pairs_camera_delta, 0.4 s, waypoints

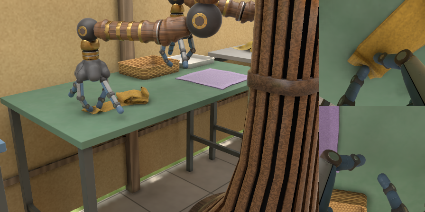R 79 -194 1607, 2 94 33, -98 8 -17, 41, tips 0 -31 179, 146 0 158, 0 30 179, -146 0 157. L -241 0 1361, 2 94 33, 66 -26 70, 19, tips 0 18 179, 146 0 157, 0 -21 179, -142 0 161. Base. Camera 459, -2 -95 -33

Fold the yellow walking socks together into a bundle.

R: position x=+0 y=+0 z=+0 rotation rx=-0.1 ry=+0.2 rz=-0.2 grip=+1 thumb thumb_x=+0 thumb_y=+0 thumb_z=+0 index index_x=+0 index_y=+0 index_z=-1 middle middle_x=+0 middle_y=+1 middle_z=-1 ring ring_x=+0 ring_y=+0 ring_z=+0 | L: position x=+0 y=+4 z=+0 rotation rx=-0.1 ry=-0.5 rz=-0.2 grip=-13 thumb thumb_x=+0 thumb_y=-7 thumb_z=+0 index index_x=+0 index_y=+0 index_z=+0 middle middle_x=+0 middle_y=+6 middle_z=+0 ring ring_x=-4 ring_y=+0 ring_z=-4 | base forward=+0 left=+0 turn_left=+0.0
